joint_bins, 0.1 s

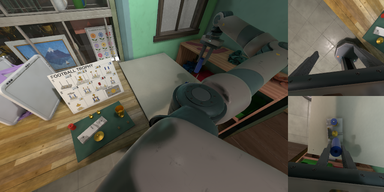R joints 87 119 -78 78 -90 100 -104, 122 -872 324, 0 1 -100, 89 -45 0, 35. L joints 108 72 -84 130 -70 104 -97, 410 364 396, 0 0 -100, 37 -93 0, 128. Torso joints 854. Base. Head -55 50. Camera 96 -65 716, 37 -53 -76, -82 -57 0

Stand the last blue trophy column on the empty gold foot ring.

131 127 121 123 128 123 124 51 128 128 128 128 128 128 128 255 128 128 128 128 128 128
